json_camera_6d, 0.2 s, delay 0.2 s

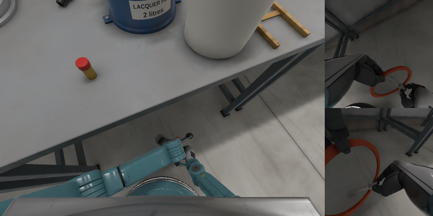R 91 255 827, -51 30 81, 48 -68 55, 0, tips 15 36 124, 16 57 125, 7 45 63. L 26 186 729, 28 50 82, 74 43 -51, 1, tips 15 -39 124, 21 -55 125, 5 -55 125. Base. Head 0 68. Camera 1029, 0 -38 -93
{"right": {"position": [0.091, 0.255, 0.827], "rotation": [-0.715, -0.668, -0.204, 0.480, -0.682, 0.552], "gripper": 0.000, "thumb": [0.015, 0.036, 0.124], "index": [0.016, 0.057, 0.125], "middle": [0.007, 0.045, 0.063]}, "left": {"position": [0.026, 0.186, 0.729], "rotation": [0.610, -0.754, 0.246, 0.741, 0.432, -0.514], "gripper": 0.001, "thumb": [0.015, -0.039, 0.124], "index": [0.021, -0.055, 0.125], "middle": [0.005, -0.055, 0.125]}, "base": [0.000, 0.000, 0.000], "head": [-0.002, 1.185]}

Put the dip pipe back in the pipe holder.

{"right": {"position": [0.099, 0.252, 0.816], "rotation": [-0.731, -0.643, -0.226, 0.455, -0.708, 0.540], "gripper": 0.000, "thumb": [0.016, 0.049, 0.119], "index": [0.018, 0.043, 0.120], "middle": [0.007, 0.045, 0.063]}, "left": {"position": [0.023, 0.188, 0.734], "rotation": [0.610, -0.753, 0.246, 0.741, 0.432, -0.514], "gripper": 0.000, "thumb": [0.017, -0.068, 0.110], "index": [0.020, -0.037, 0.117], "middle": [0.005, -0.045, 0.120]}, "base": [0.000, 0.000, 0.000], "head": [-0.002, 1.185]}
